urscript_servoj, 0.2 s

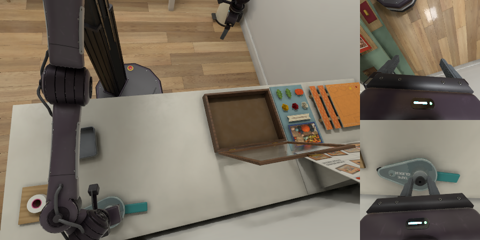R joints 9 42 59 38 -48 -74 34, 280 -724 60, 0 0 -100, 81 59 0, 36. L joints 6 1 10 84 -5 -90 -5, 481 286 48, 0 0 -100, 0 100 0, 110. Torso joints 871. Base. Camera 365 -578 777, 6 35 -94, 94 31 17
servoj([0.1574, 0.7252, 1.0296, 0.6678, -0.8367, -1.2864, 0.5957]) # right
rq_move(171) # right
servoj([0.1098, 0.0173, 0.1695, 1.4656, -0.0900, -1.5761, -0.0803]) # left
rq_move(0) # left
set_torso([0.871])
set_base([0.000, 0.000, 0.0000])

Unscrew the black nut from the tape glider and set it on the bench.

servoj([0.1767, 0.6570, 1.0902, 0.7464, -0.6634, -1.3660, 0.8589]) # right
servoj([0.1100, 0.0174, 0.1693, 1.4648, -0.0899, -1.5758, -0.0802]) # left
set_base([0.000, 0.000, -0.0001])
